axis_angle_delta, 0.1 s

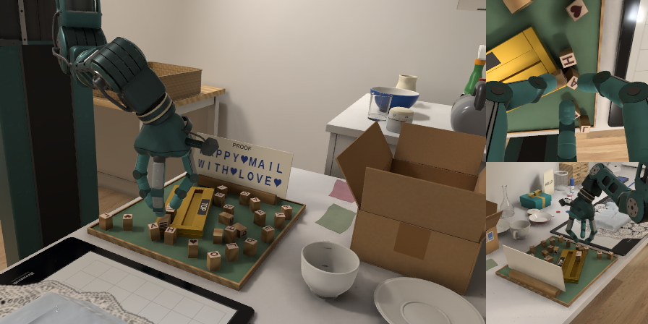R 419 -40 77, 3 -4 -100, -31 -95 3, 26, tips 0 -21 152, 18 11 152, -19 11 152. Base. Camera 923 -443 399, -60 72 -35, 75 65 8

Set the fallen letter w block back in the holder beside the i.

position: 0.0 0.0 -0.3; gripper: 2.6; thumb: 0.0 0.0 0.0; index: 0.0 0.0 0.0; middle: 0.0 0.0 0.0
base: 0.0 0.0 0.0
